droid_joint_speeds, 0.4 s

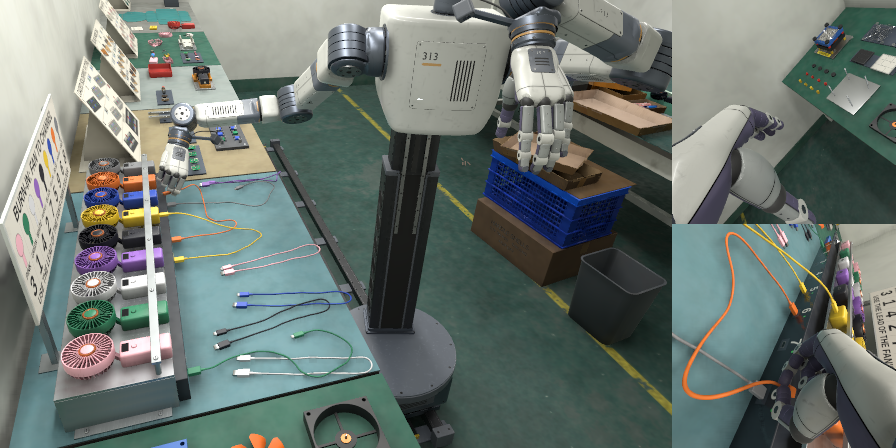R joints -48 19 80 75 92 -72 -114, -3 -706 57, 12 -39 -91, 96 28 0, 0, tips 17 37 107, 20 49 107, 7 45 64, -10 43 56, -22 41 51. L joints 104 12 -74 81 66 -97 64, 607 -15 498, 0 0 -100, -100 0 0, 96, tips 15 12 123, 21 -106 124, 4 -106 125, -13 -107 122, -28 -104 102. Torso joints 792. Base. Camera 1285 -321 791, -84 6 -54, 4 100 5

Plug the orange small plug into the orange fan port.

[-0.05, -0.06, 0.05, 0.14, 0.03, -0.04, 0.07, 1.00, 0.000, 0.000, 0.000, 0.000, 0.000, 0.000, 0.000, 0.000, 0.000, 0.000, 0.000, 0.000, 0.000, 0.000, 0.000, 0.00, 0.01, 0.00, 0.01, 0.00, 0.00, 0.00, 0.00, 0.000, 0.000, 0.000, 0.000, 0.000, 0.000, 0.000, 0.000, 0.000, 0.000, 0.000, 0.000, 0.000, 0.000, 0.000, 0.000, 0.000, 0.000, 0.000]
